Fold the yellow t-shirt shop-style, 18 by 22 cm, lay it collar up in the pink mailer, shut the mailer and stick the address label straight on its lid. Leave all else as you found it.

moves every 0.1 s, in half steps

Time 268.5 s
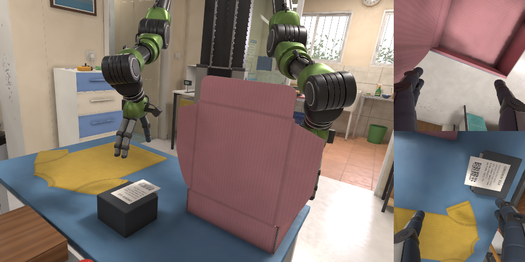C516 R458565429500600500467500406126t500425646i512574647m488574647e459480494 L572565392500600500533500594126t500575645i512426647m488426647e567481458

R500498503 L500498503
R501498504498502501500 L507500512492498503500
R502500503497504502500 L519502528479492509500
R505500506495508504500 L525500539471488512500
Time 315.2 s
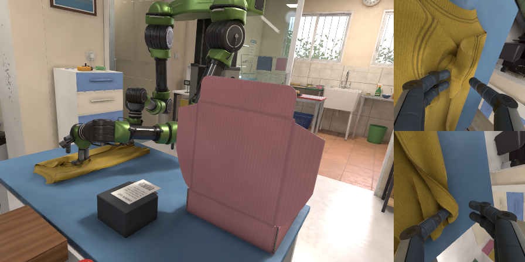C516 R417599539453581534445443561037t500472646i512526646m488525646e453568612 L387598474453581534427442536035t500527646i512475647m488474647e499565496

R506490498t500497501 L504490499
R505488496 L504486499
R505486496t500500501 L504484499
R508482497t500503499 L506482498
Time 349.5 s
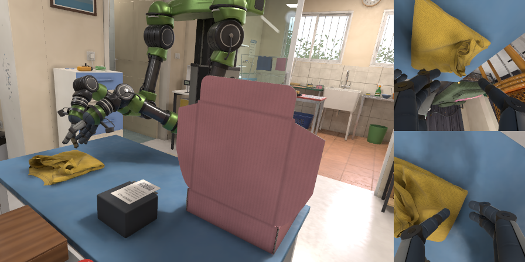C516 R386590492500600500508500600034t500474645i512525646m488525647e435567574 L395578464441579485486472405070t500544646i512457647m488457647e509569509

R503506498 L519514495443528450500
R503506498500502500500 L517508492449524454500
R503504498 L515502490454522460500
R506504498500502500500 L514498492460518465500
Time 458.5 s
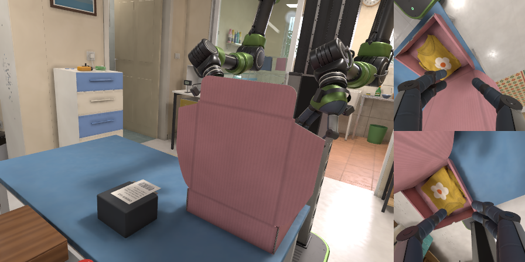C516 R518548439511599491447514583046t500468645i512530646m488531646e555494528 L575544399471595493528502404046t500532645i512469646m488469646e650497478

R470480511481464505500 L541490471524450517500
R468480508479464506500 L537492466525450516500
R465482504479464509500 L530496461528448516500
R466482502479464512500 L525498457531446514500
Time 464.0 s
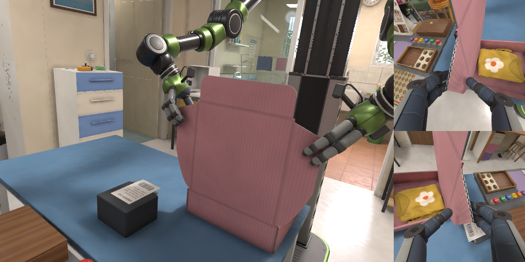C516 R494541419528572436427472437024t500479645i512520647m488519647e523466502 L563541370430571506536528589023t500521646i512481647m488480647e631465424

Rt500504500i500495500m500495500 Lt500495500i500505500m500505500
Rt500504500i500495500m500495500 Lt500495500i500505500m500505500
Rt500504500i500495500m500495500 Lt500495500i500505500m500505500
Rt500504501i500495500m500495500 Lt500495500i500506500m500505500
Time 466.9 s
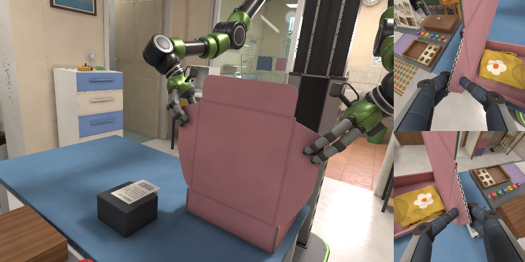C516 R495540420519572433419473448000t500491645i512506646m488507647e529475508 L564540371431572496522527594000t500508645i512493646m488491646e635474432

R515498513499534498500 L508498519498468501500
R518498514497538500500 L506498521498464501500t500491496m500510496
R521498514499540498500 L507498525501460502500
R524498514497544500500i500495498m500487495 L507498528501456502500
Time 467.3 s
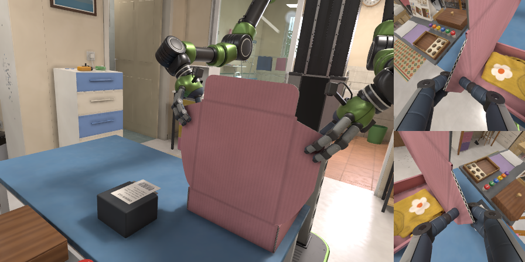C516 R497540423503572430409473468000t500491644i512506646m488509648e538484517 L565541374433572480501528596000t500508644i512494646m488489647e640484444

R528500513499546498500 L503500530501454504500m500513495
R530500512498546497500t500508497m500485493 L502500532501454504500
R532500508496544495500 L499500531504454505500t500492497i500508497m500515494
R533500507498544494500 L496500534505456506500
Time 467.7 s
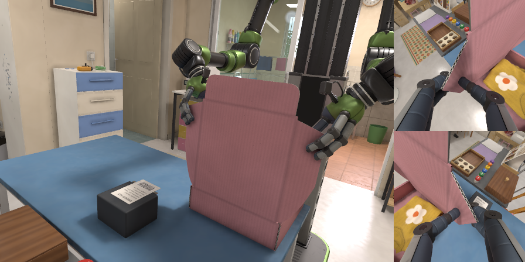C516 R501540425485571431404474494000t500493644i512507646m488512648e549491526 L566541378440571463474527593000t500506644i512493647m488488648e646491457

R533500507497542492500t500505498i500493497 L494502535508458507500
R535502506495540491500 L494502535506460508500t500494498m500517493
R535502506491540489500m500482492 L494502535507460509500t500495498i500510495
R534502504491540489500 L493502533507460509500
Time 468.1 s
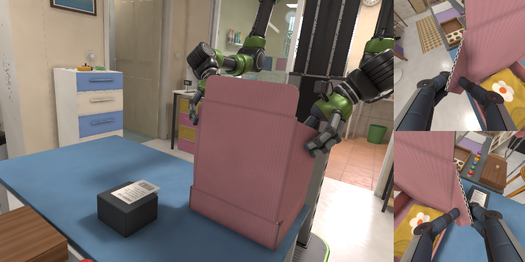C516 R505541426473571435404478516000t500493644i512508646m488509647e557495533 L566541382447571453454522586000t500506644i512492647m488490647e650495467

R534502504491538489500i500491496m500485493 L493502533507462512500i500511495m500514493
R531502504490538490500m500487494 L493504531507462512500m500512494
R531504504490538490500 L493504531507464515500
R531504504487536490500 L493504531505464516500
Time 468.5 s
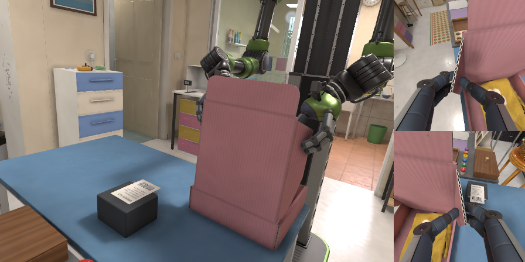C516 R510541427462570439410487542000t500492644i512508646m488507646e564497539 L565542388455569444432514572000t500507645i512492647m488491646e653497475

R531504501485536491500 L493506531504464518500
R531506501483534491500 L492506529504466518500
R528506501483532491500 L491506527502466519500
R527506502483532491500 L493506526502468519500
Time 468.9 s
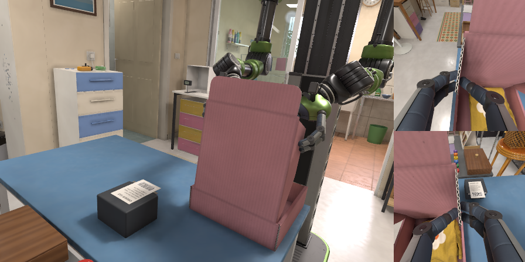C516 R514542427453566442420497560000t500492644i512508646m488507646e569498545 L564542392461566436417504556000t500507645i512492647m488492646e657498482

R526506500483530491500 L491508525502470519500
R526508500482528494500 L492508522500472520500
R524508499482526494500 L492508522500474520500
R523508500482524494500m500489495 L493508521500476520500t500492497m500509496
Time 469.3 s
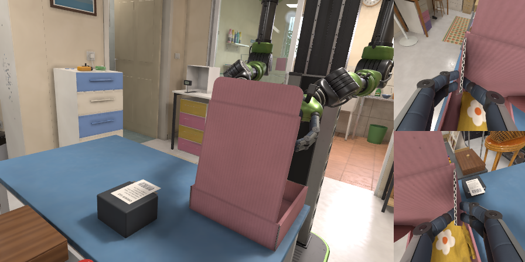C516 R518543428446563444432507573000t500491644i512508646m488507646e572499549 L563543395465563430409493540000t500508645i512492647m488492646e660499486

R519508498483520495500 L494508518499480518500
R517508499485518497500 L494508515500482516500
R514508499486514498500 L494508512498486514500
R513506500488512497500 L496508511499488511500
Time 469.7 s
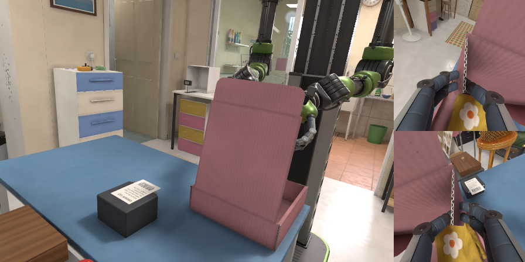C516 R520544428442559444441516579000t500491645i512507646m488506646e573499552 L562544398466559426406485530000t500508645i512492647m488492646e662499488

R512506499490510497500m500490496 L496506508499490511500
R512506499493508498500 L496506508499492508500
hold
hold
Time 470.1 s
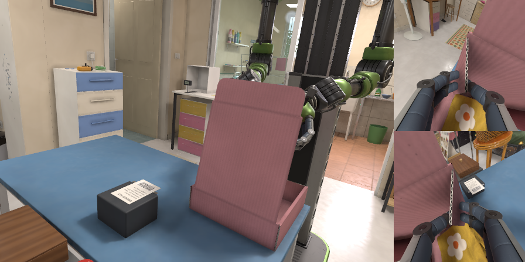C516 R521544428440558445445520581000t500491645i512508646m488506646e573499553 L562544398467557425406480526000t500508645i512493647m488492646e663499489

hold
hold
R503504500501496502500 L501504502499504498500
R502504503504492505500 L503504500498508494500
R499504506507488505500 L504504499497512492500
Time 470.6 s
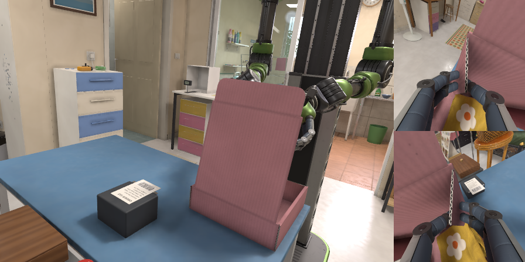C516 R521544428440557444443519580000t500491645i512507646m488506646e573499553 L562544399466557425406482528000t500508645i512493647m488493645e663499489

R498504507509486508500 L506504498496514488500
R498504507509484508500 L509504498496516488500m500508497
R496504508510484510500 L509504498495516487500
R496504508510484510500 L509504498495516487500
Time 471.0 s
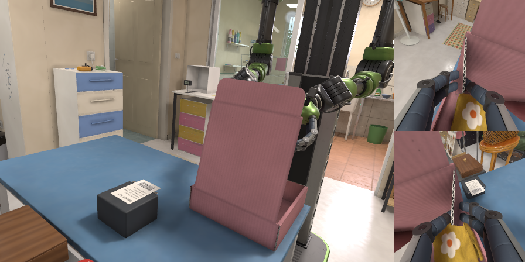C516 R520544429442557442435512575000t500491645i512507646m488506646e573499553 L564544398464557427408489537000t500508645i512493647m488493646e664499489

R496504508510484510500t500508497i500491496m500492497 L508504497495516487500
R497504505509486508500 L508504497494514489500
R497504505508488507500 L505504496495512491500
L503504498
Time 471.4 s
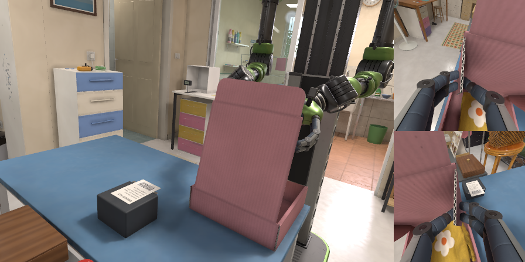C516 R520544430444558440429505571000t500491645i512507646m488506646e574499554 L565545398461557428410495544000t500508645i512493647m488493646e664499489

hold
hold
R501500502500500500500 L501500502500500500500
hold
hold
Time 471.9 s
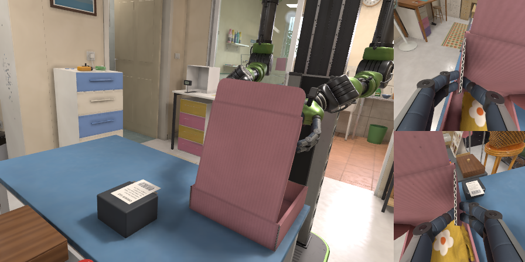C516 R519544431445558440429505570000t500491645i512507646m488506646e574499554 L565545398461557428410495544000t500508645i512493647m488492646e664499490

hold
Rt500507497i500492497m500493497 Lt500493497i500509496m500506498
Rt500503499i500497499m500497499 Lt500497498i500504498m500503499
R500502500501498502500t500499500i500501500m500501500 L500502500t500501500i500499500m500499500
R499504498t500498500i500502500m500502500 L499504498t500502500i500498500m500498500
Rt500497500i500503500m500503500 Lt500503500i500497500m500497500
Rt500496500i500504500m500503500 Lt500504500i500497499m500497499
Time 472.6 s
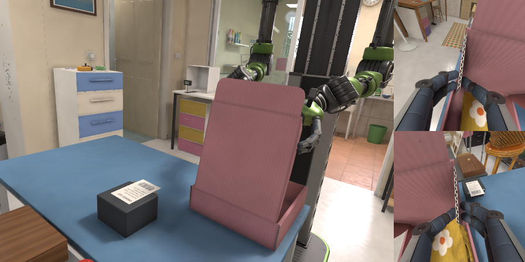C516 R519545430445558440429504570004t500489645i512510647m488510647e573499553 L565545397461558428411496544004t500510645i512490647m488489646e663499489

Rt500489500i500511499m500511499 Lt500511500i500489499m500490499
Rt500482501i500521499m500521499 Lt500518500i500479499m500480499
Rt500479501i500522500m500528498 Lt500519500i500479499m500475499
Rt500485500i500515500m500525497 Lt500513500i500487500m500479499
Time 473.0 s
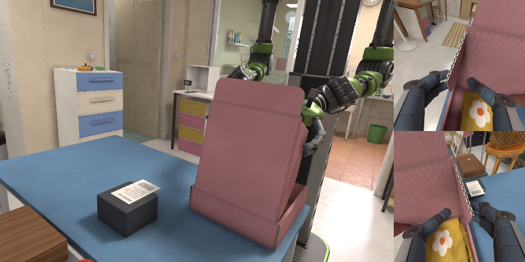C516 R519545430445558440429504570039t500473646i512527646m488529646e573499553 L565545397461558428411496544037t500526645i512473646m488471646e663499489

Rm500518497 Li500496500m500485499
R501498502i500502500m500502500 L501498502i500500501m500501501
Ri500501500m500494502 Lm500508501
Rm500491502 Li500502500m500510501
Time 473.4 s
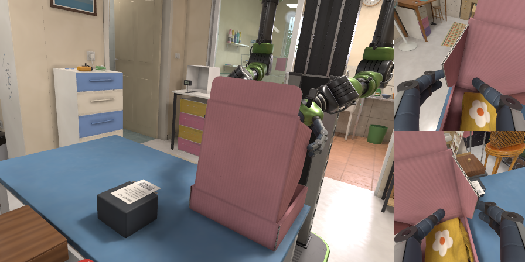C516 R519545430445558440429504570057t500465645i512535646m488543645e573499553 L565545397461558428411496544051t500532645i512467647m488460646e663499489

Li500502500
hold
Li500503500
hold
R501498504i500499500 L504498502
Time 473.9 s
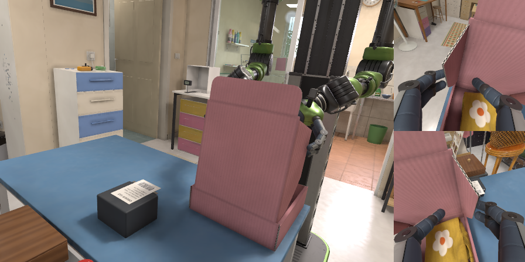C516 R519545430445558440429504570053t500465645i512535646m488535646e573499553 L565545397461558428411496544047t500532645i512468647m488469646e663499489

R501496507i500499500 L507496502
R499496508i500499501 L507496502
R500494510 L508494504499500498500
R501492512 L511492507
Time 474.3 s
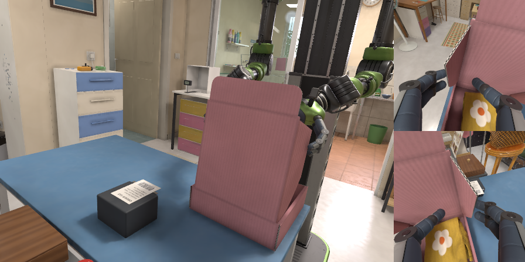C516 R519544431445558440428504570053t500465645i512535647m488535646e574499554 L566545397462558428411496545046t500532645i512469647m488469646e664499490

R506488518 L514488512i500501499
R510484523i500499499 L516482518
R515480529 L521478524i500500499
R516476530 L524476527i500499500
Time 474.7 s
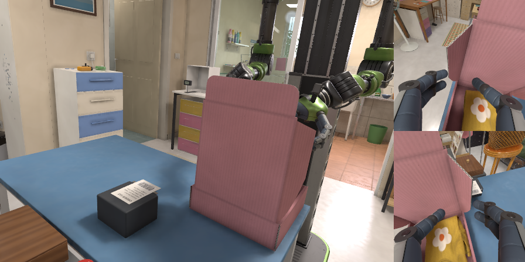C516 R520542434445558440429504570053t500465645i512534647m488535646e575499558 L569542400462557428411497545046t500532645i512471646m488469646e667499493

R517474532501498502500 L525476526
R518472529501494502500 L524476524
R520470525505488503500 L528476519
R522468521509482505500 L531478517i500499500
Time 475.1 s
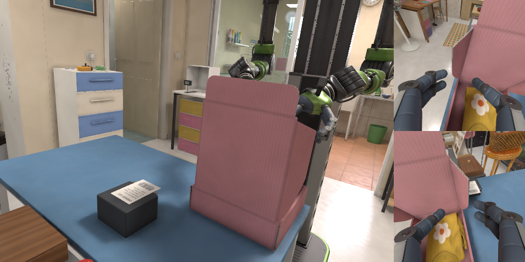C516 R524537440447558439425502567053t500465645i512534646m488535646e578498563 L574538404462558428411496545046t500532645i512470646m488469646e671498497

R523466520512478509500 L537478512
R526464517512476509500 L541480506
R525466513511478507500 L538482503
R521472511508484507500 L532484502
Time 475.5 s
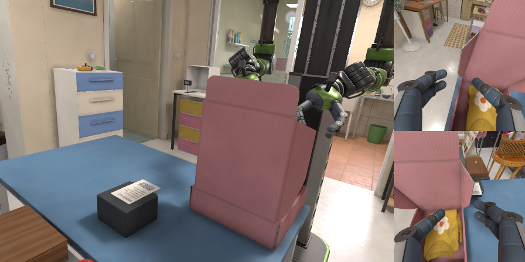C516 R528531442452560436417494556053t500465645i512534646m488535646e579498565 L580534405462558428411496545046t500532645i512469646m488469646e674497501

R513482507505490503500 L520490502
hold
L504498502
hold
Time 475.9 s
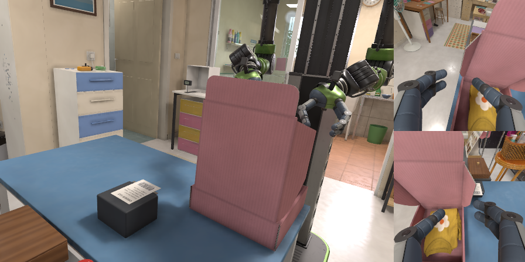C516 R529530443454561435416492553053t500465645i512534646m488535646e580498565 L582534405462558428411496545046t500532645i512469646m488469646e675497503

hold
R505494496502498503500 L502494499501502502500
R507488492503494508500 L500492497503504500500
R509482485506490511500 L501488494504506502500
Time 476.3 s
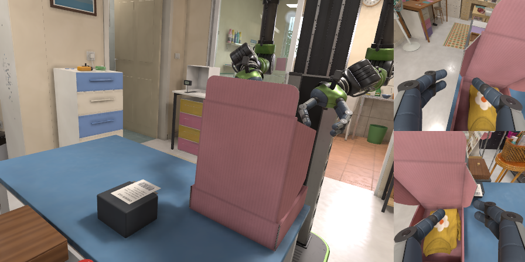C516 R530529442454560435415489551053t500465645i512534646m488535646e579498565 L582533405461558429411496546046t500532645i512469646m488469646e675497503

R509478483508488514500 L499486493504508502500
R511474479512486516500 L500484490506510501500
R511472476514484517500 L499482488507510502500
R513468472513480520500 L500480487508512501500
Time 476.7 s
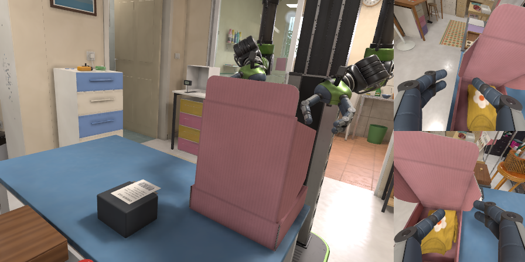C516 R532524438453560435412478542053t500465645i512534646m488535646e577499561 L581530403456560433414493550046t500532645i512469646m488469646e672498501

R512466467516478523500 L499478486510512503500
R513466465518476526500 L500478484510514503500
R514466463521476527500 L499478486510516503500
R513466462519474528500 L499478486510516503500
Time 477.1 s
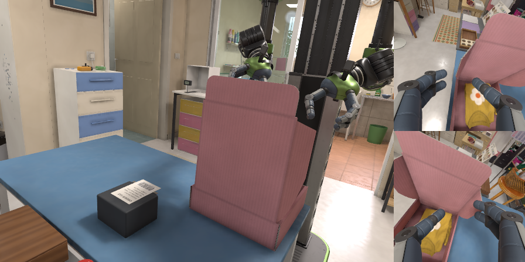C516 R534519431453560435412460526053t500465645i512534646m488535646e573499553 L581527400450563441419489557046t500532645i512469646m488469646e669498498

R512468463519474528500 L496480485510516503500
R509472463519474528500 L495480487511514504500
R509474463521474527500 L494482489512514506500
R508476461521472527500 L494484489512512506500
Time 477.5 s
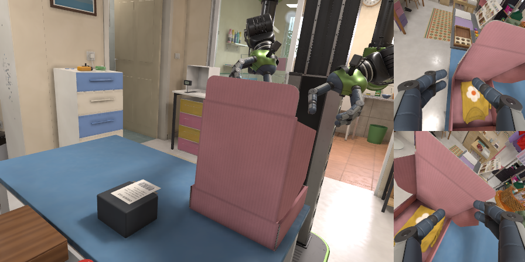C516 R535514424453560435418443507053t500465645i512534646m488535646e570498542 L580524398443565450425482563046t500532645i512469646m488469646e665499492

R505478461523472526500 L494486489513510507500
R504480459524472527500 L494486489516508508500
R501480456525472526500 L494486489516508508500
R501482453525472526500 L493486491515508509500
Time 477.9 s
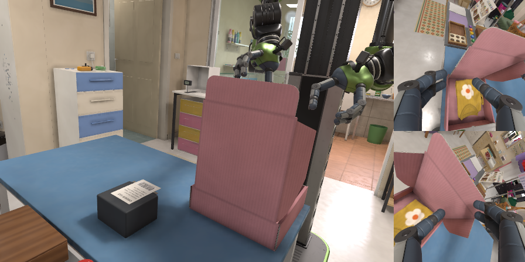C516 R536511417455562436429432484053t500465645i512534646m488535646e568496530 L579522396438567459429473565046t500532645i512469646m488469646e662499486

R500484454524472524500 L493486491515508509500
R498484456524472524500 L494488492515508509500
R496486460524472524500 L494486492515510509500
R497488464525472526500 L492488493515510509500
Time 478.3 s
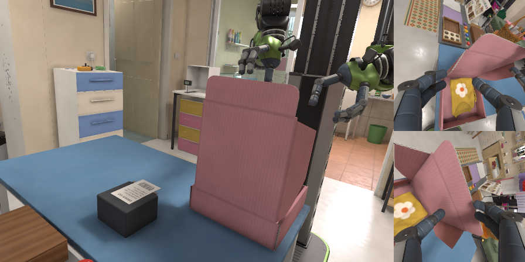C516 R535509409456564437444426463053t500465645i512534646m488535646e566492517 L577520394432566469434464566046t500532645i512469646m488469646e660498481

R495490471524472524500 L491488492515510509500
R496494478519476521500 L491490495513508507500
R495498487515482516500 L491490495513508507500
R494508492509490511500 L492492496513508507500
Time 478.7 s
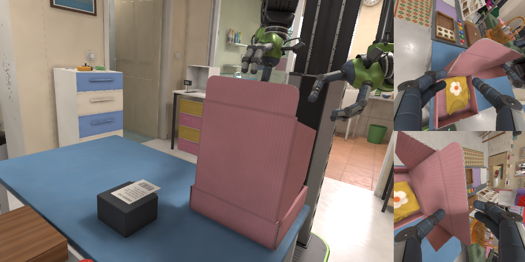C516 R535508404457566439460425447053t500465645i512534646m488535646e566488510 L575518393427565478440455566046t500532645i512469646m488469646e658498475

R493514495 L492494496513508507500
R495522497 L492494496513508507500
R496524498 L490494497511506507500
R497524500 L492496499509506505500
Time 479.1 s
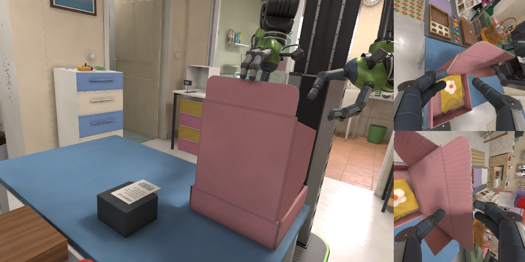C516 R534512403456566439462425446053t500465645i512534646m488535646e566488509 L574517392424563486445447565046t500532645i512469646m488469646e656497470

R498522501 L493498501508504504500
R498520501 L496498501508504504500
R500516503 L496498501
R500510503 L497498502502502503500
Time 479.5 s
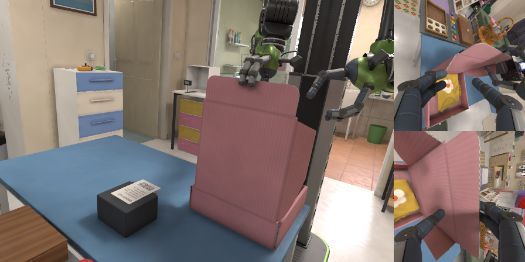C516 R533515403456566439461425446053t500465645i512534646m488535646e566488510 L573517392422562491447444563046t500532645i512469646m488469646e655496467

hold
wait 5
R498498504 L500500503
hold
hold
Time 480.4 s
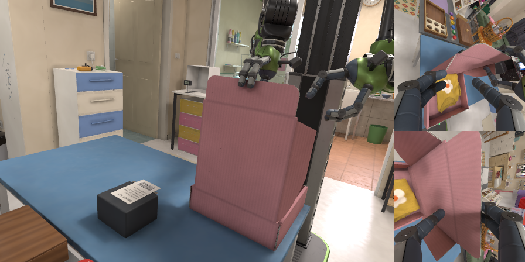C516 R533516403456566439461425446053t500465645i512534646m488535646e566488510 L573518392422562491448443563046t500532645i512469646m488469646e655496467

hold
Rt500504500i500496500m500496500
Rt500505500i500495500 L500498503
Rm500495500
Rt500505500i500495500m500496500
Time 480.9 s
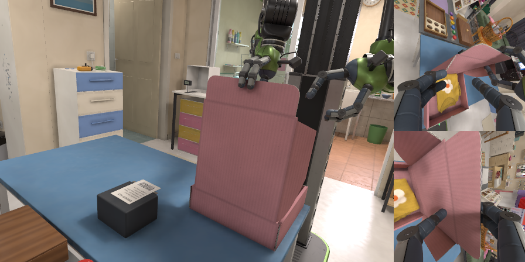C516 R533516403456566439461425446046t500468645i512531646m488532646e566488510 L573518392422562491448443563046t500532645i512469646m488469646e655496467

Rt500505500i500495500m500496500
Rt500505500i500495500m500496500
Rt500505500i500495500m500496500
Rt500505500i500495500m500496500
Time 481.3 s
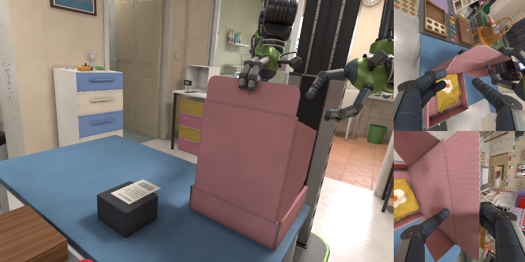C516 R533516403456566439461425446036t500474645i512526646m488528646e566488510 L573518392422562491448443563046t500532645i512469646m488469646e655496467

Rt500505500i500495500m500496500
Rt500505500i500495500m500496500
Rt500505500i500495500m500496500 L500498503
Rt500505500i500495500m500496500
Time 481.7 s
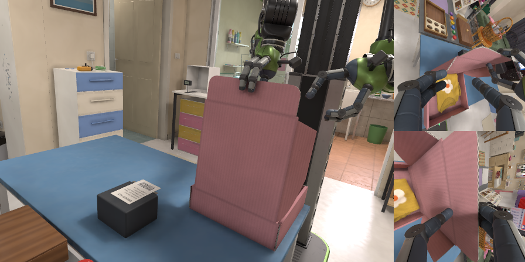C516 R533516403456566439461425446024t500480645i512520647m488523646e566488510 L573518392422562491448443563046t500532645i512469646m488469646e655496467

Rt500505500i500495500m500496500
Rt500505500i500495500m500496500
Rt500505500i500501500m500496500
Rt500505500i500502500m500496500
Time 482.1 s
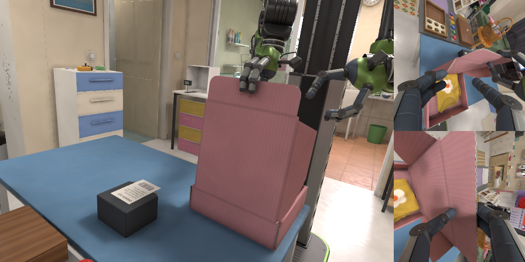C516 R533516403456566439461425446014t500486645i512516647m488518646e566488510 L573518392422562491448443563046t500532645i512469646m488469646e655496467

Rt500505500m500496500
Rt500505500m500496500
Rt500501500i500499500m500501500
Rt500504498i500495499m500497499
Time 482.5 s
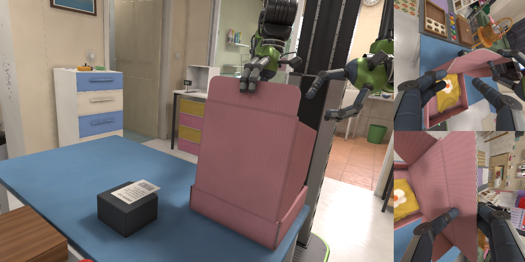C516 R533516403456566439461425446010t500490646i512518647m488516647e566488510 L573518392422562491448443563046t500532645i512469646m488469646e655496467

Rt500508495i500492497m500493497
Rt500511494i500490496m500490496
Ri500492497
Rt500508497
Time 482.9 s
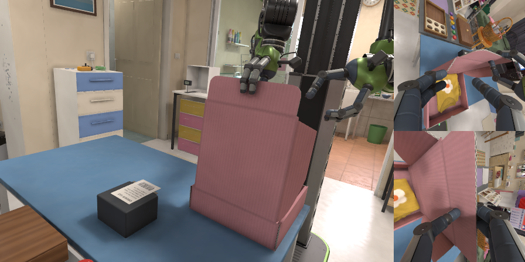C516 R533516403456566439461425446003t500494643i512514645m488513645e566488510 L573518392422562491448443563046t500532645i512469646m488469646e655496467

hold
hold
Rm500492498
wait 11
R501500504497498502500
R502502506492498503500
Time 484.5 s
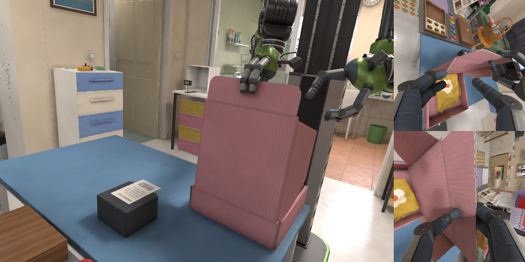C516 R533516403456566439462425446003t500494644i512514645m488513646e566488510 L573518392422562491448443563046t500532645i512469646m488469646e655496467

R503504508488498507500
R503504508485500510500m500491496
R505506509481500515500
R506508511477500516500
